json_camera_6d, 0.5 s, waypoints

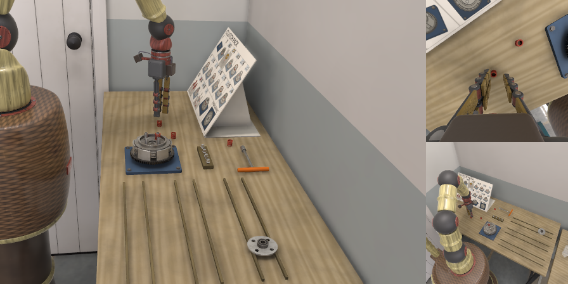R -181 -111 1702, -7 90 42, -30 39 -87, 30. Base. Camera 1544, 6 -90 -44
{"arm": {"position": [-0.181, -0.111, 1.702], "rotation": [0.951, 0.187, -0.246, -0.301, 0.387, -0.871], "gripper": 0.030}, "base": [0.000, 0.000, 0.000]}

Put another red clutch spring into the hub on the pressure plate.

{"arm": {"position": [-0.181, -0.113, 1.711], "rotation": [0.952, 0.189, -0.242, -0.300, 0.399, -0.867], "gripper": 0.030}, "base": [0.000, 0.000, 0.000]}
